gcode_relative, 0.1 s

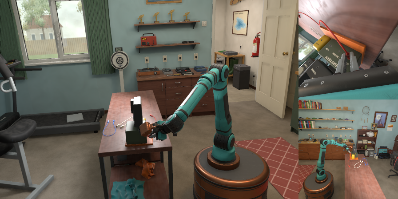R 669 311 56, 56 -60 -57, 4 71 -70, 12. Base. Camera 770 1655 734, -7 -95 -31, -99 9 -5

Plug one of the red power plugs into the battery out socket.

G91 G1 X1.3 Y-0.1 Z-0.1 A0.0 B0.0 C0.0 S0.3
